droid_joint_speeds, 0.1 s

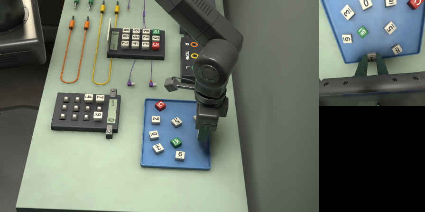R joints 41 65 58 0 57 -21, 504 -473 44, 0 1 -100, 35 94 1, 20. Torso joints 498. Camera 167 -1155 954, 21 64 -74, 97 -26 5

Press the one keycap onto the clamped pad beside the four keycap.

[0.02, -0.31, 0.40, 0.00, -0.08, -0.02, 1.00, 0.000]
